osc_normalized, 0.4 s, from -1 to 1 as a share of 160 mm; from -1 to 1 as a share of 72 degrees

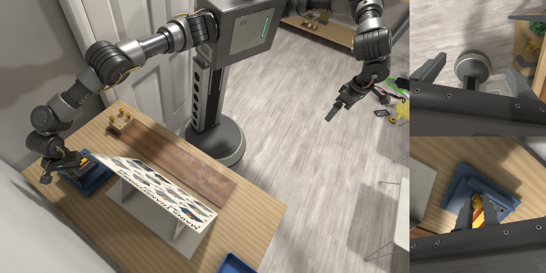R 238 -878 97, 0 0 -100, -39 -92 0, 19. L 612 70 279, 0 0 -100, 0 -100 0, 110. Base. Camera 785 -710 901, -45 36 -82, 54 84 7

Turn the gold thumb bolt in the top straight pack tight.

[0.000, 0.000, 0.000, 0.000, 0.000, -0.708, 1.00, 0.000, 0.000, 0.000, 0.000, 0.000, 0.000, -1.00, 0.000, 0.000, 0.000]
